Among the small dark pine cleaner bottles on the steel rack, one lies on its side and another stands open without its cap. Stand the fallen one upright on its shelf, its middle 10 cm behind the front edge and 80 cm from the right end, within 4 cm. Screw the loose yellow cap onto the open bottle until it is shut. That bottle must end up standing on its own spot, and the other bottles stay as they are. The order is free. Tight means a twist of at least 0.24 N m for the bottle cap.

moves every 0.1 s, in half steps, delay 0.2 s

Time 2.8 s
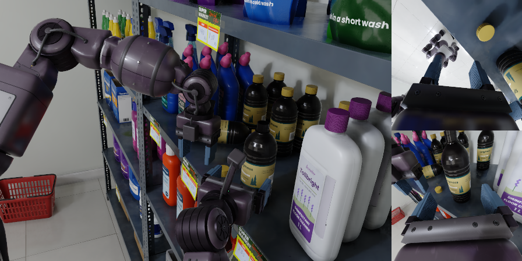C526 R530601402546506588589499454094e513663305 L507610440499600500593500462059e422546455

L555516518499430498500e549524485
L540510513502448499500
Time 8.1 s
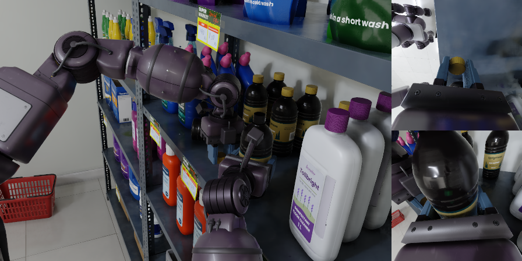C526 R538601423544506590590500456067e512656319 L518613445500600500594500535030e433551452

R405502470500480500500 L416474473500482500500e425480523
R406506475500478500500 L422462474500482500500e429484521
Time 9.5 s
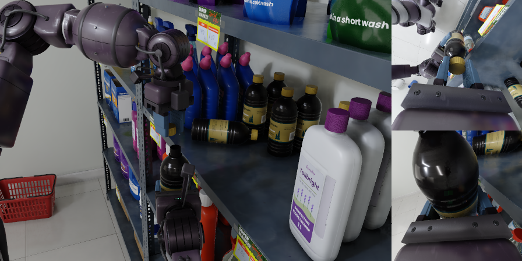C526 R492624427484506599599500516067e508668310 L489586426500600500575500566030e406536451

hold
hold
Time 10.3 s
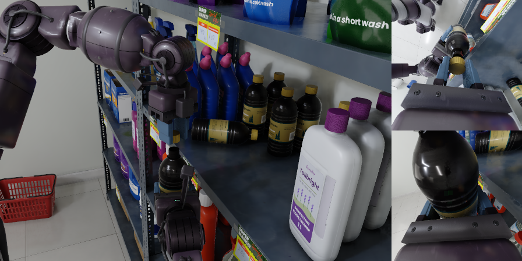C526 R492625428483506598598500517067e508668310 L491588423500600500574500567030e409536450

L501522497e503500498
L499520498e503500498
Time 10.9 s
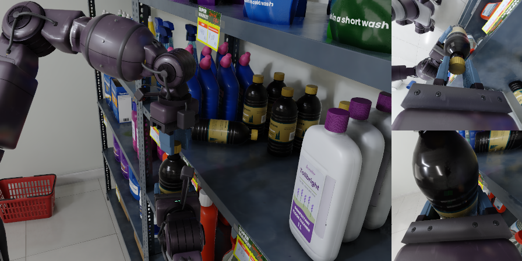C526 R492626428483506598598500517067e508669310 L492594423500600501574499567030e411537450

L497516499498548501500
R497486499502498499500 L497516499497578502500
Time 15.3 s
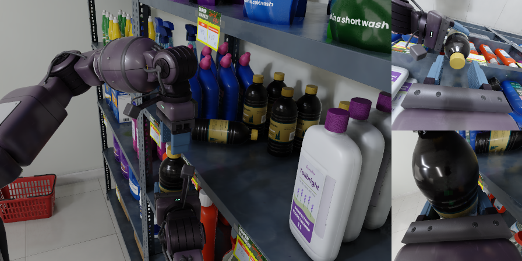C526 R492625428482506598598500518067e509667310 L492593424500600500457500590051e422566471

R509484495500508500500 L467482545502412499515e448484510
R517466490500514500500 L470498555503408501500e449492512
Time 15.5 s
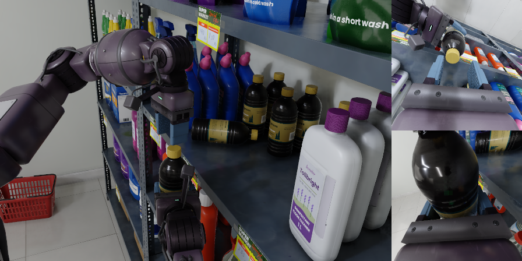C526 R492625428482506598598500518067e509667310 L490588425500600500443500583051e419564471

R529450485500522500500 L478510564504410500507e453500514
R540432481500530500500 L488526577508416498500e458508516
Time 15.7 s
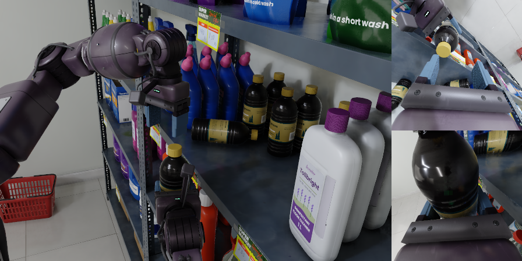C526 R493623428485506599599500515067e509667310 L486585431500600501416500555069e413562472

R547422477500536500500 L494540587510422497508e464514517
R554424477498536501500 L497548593510424497500e470516516
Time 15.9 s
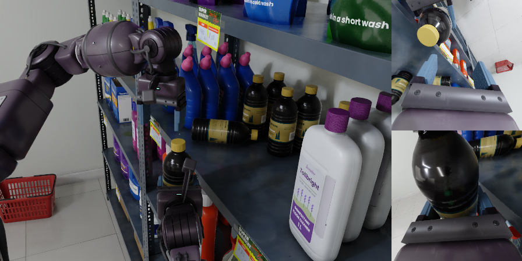C526 R496618426493506600600500507067e509667311 L483586438500600502403499524076e408562473

R561436482500534500500 L500550593510424497506
R572456492500530500500 L505550590510426494500
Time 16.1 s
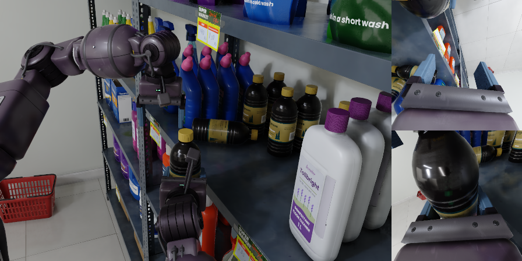C526 R501610424506507600600500494067e509665314 L483590447500600506400500494084e404564475

R582476500500526500500 L512544586512428493504
R588490508500524500500 L532534577510434494500
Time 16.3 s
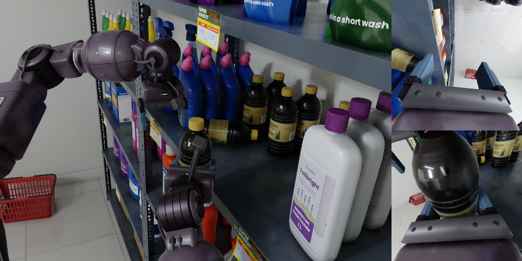C526 R505605422515507599599500485067e510662317 L482594455499600508404502473090e401566477

R592498510500522500500 L553522566509440492500
R592502510500520500500 L577512552509448492500
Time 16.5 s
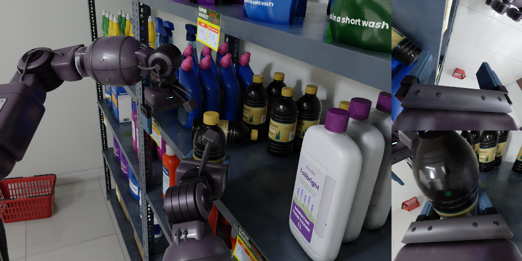C526 R514601421526507596597500474067e511659318 L483600465499599512415505448094e400568478

R587504509500518500500 L594502544509454492500e589496473
R570510507500516500500 L602498539508456490500e600496464
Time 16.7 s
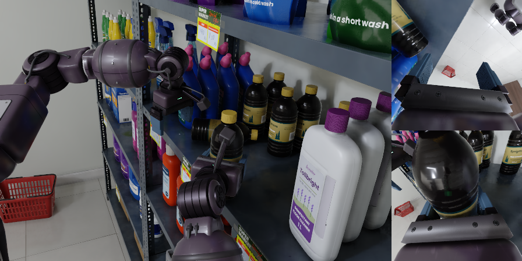C526 R526601423536508593593500464067e512658318 L489603475498599515434510425094e404569478

R550516505500512500500 L601496537508458490500
R528516504 L595496534508462493500
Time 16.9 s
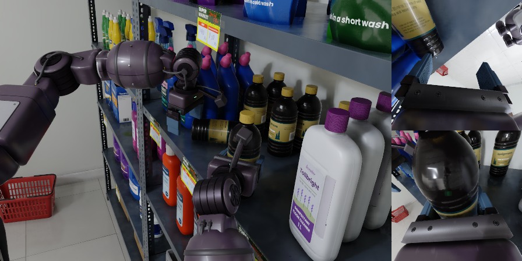C526 R535601424542508590591500458067e512657319 L498604480497598518449514415094e414569475

R510514501 L583496530508466493500
R502510499 L561496520506476494500
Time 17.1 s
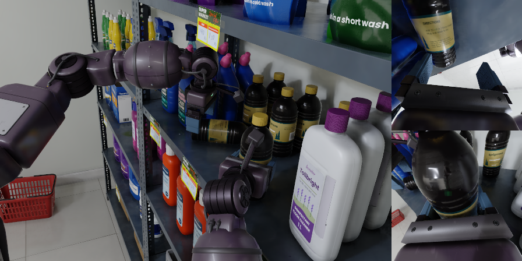C526 R541603424546508588589501454067e512657319 L509604484497598520464518408094e424569471

R497506499499500498527 L537496511504486495500
L516498504
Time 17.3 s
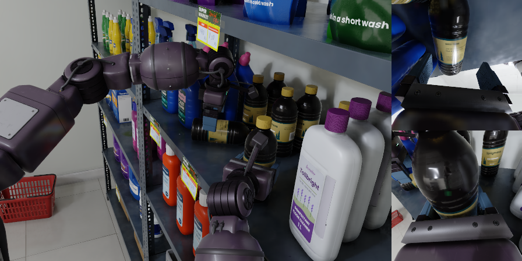C526 R543605425547508588588501453067e512657319 L518603488496598522477521405094e435571466

L504500500502498499500
L502500499500500500500
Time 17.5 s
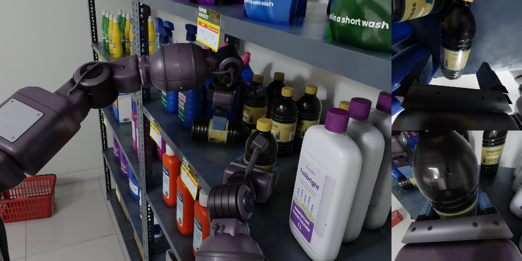C526 R543606424547508588588500453067e512658319 L523603489496597523484522404094e440572463

hold
hold
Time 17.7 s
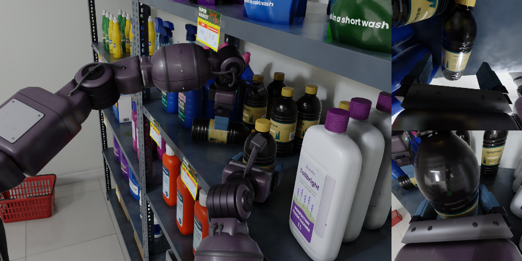C526 R542606424547508588588500453090e512658319 L523603490497597523485523404094e441572462

R500502500
hold
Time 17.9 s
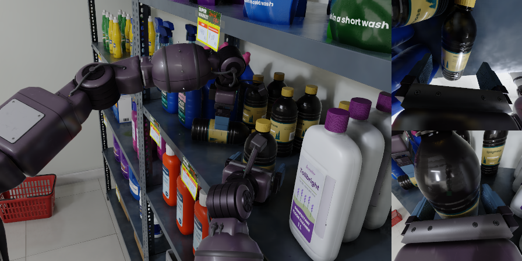C526 R543606424547508588588500453094e512658319 L523603489497597523484522404094e441572462

hold
hold
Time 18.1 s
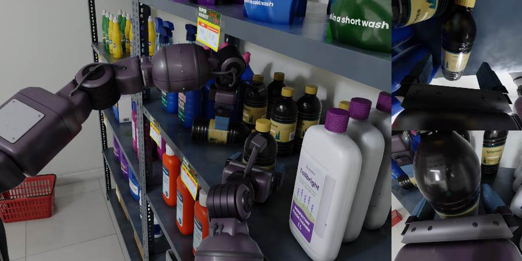C526 R543606425547508588588500453094e512658319 L523603489497597523484522404094e441572462

hold
hold
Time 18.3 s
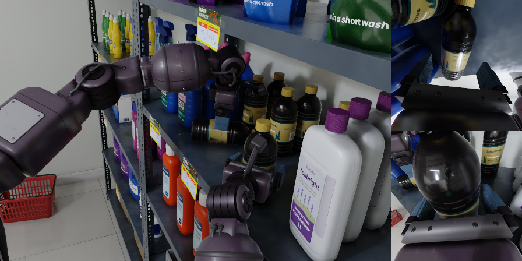C526 R543606424547508588588500453094e512658319 L523603489497597523484522404094e441572462

R496498493 L497500502500500496500
R491498482 L493504504499500491500
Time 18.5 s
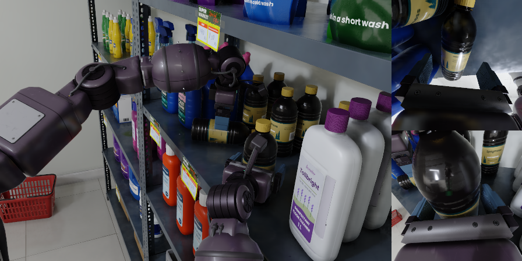C526 R543606424547508588588500453094e512658319 L523603489497597523484522404094e441572462

R482498466 L489516509498500489500
R473496451 L491532512498500489500
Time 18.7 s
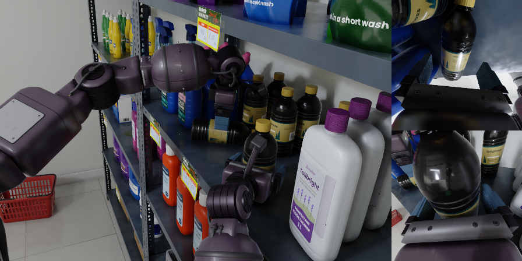C526 R542606424547508588588500453094e512658318 L523603489498597523484523404094e440572463

R469494440 L497548514498500492500
R464490435 L503554512498500497496
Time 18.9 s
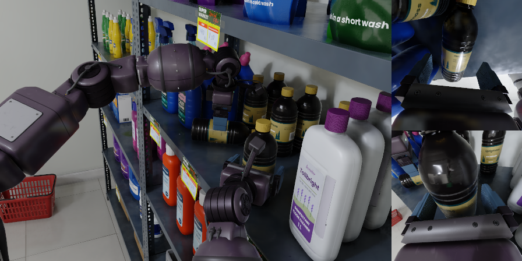C526 R540606421547508588588500453094e512659316 L522605490502597523485523404094e437572465

R460488433 L504550511
R460488433 L503540510500500500494
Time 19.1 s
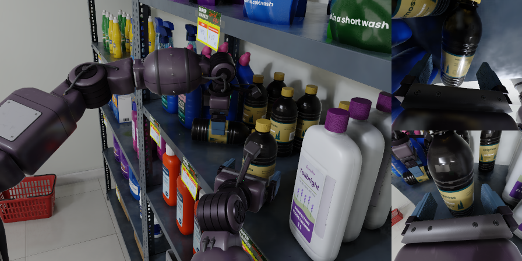C526 R537605414547508588588500453094e512662312 L521610492505597522486523404094e434574468

R461488439 L500526504
R468488449 L499514503
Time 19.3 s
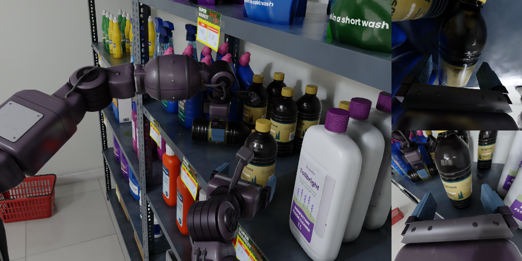C526 R533604407547508588588500453094e512664308 L522615493505597522486522403091e435577469

R477490465
R485494479
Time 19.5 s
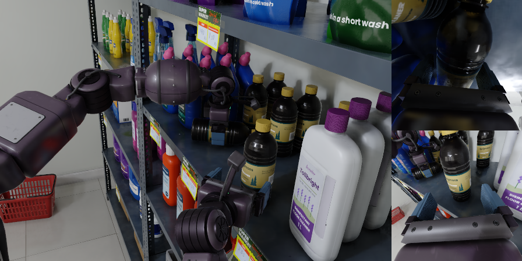C526 R529602400547508588588500453094e512665305 L522618494505597522486522404088e435578470

R494496490
L500500500
